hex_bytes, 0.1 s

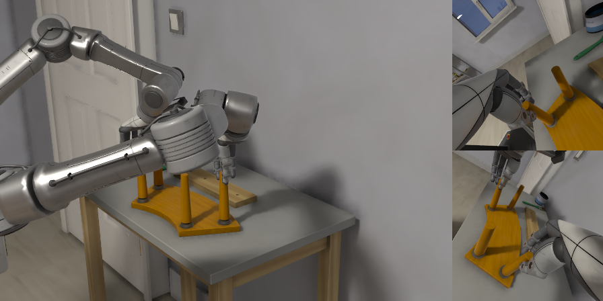R -16 597 1477, 0 100 0, -24 0 97, 15, tips 16 36 135, 25 67 136, 7 67 136, -11 61 131. L -248 598 1624, 0 100 0, 76 0 -65, 13, tips 16 -37 134, 25 -66 136, 6 -65 135, -11 -60 131. Base. Camera 745, -1 34 94, 100 2 0

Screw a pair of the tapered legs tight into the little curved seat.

800800800800800800FFF80783E7E47FB7DE7F37FA7EC7F7800800800800800800800800800FFF7F880C804800800800800800800800800800800800800
